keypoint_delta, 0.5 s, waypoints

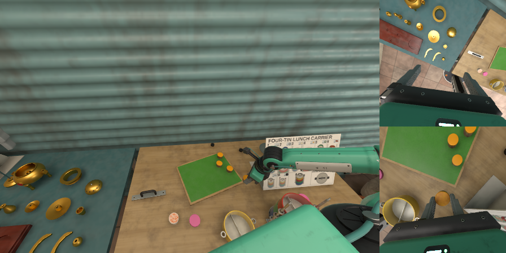R 291 653 372, -17 97 14, 60 -1 80, 37. L -547 285 241, 0 100 0, 94 0 34, 110. Base. Head -20 40. Camera 787, 0 65 76, 100 0 0

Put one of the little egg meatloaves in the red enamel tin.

R630420385504499507495501492 L500500500 B500500500 E500500
